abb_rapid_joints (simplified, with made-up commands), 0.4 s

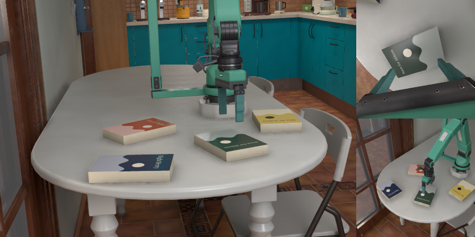R joints 8 21 111 45 72, 427 -56 98, 4 -1 -100, -98 -18 -4, 110. Camera 1761 -321 420, -97 9 -24, 10 99 -4
MoveAbsJ [7.5,21.4,111.1,45.2,72.3], v10, fine, tool0;
g_MoveTo 110.0;

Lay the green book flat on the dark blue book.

MoveAbsJ [8.0,26.0,109.2,44.8,63.7], v80, fine, tool0;
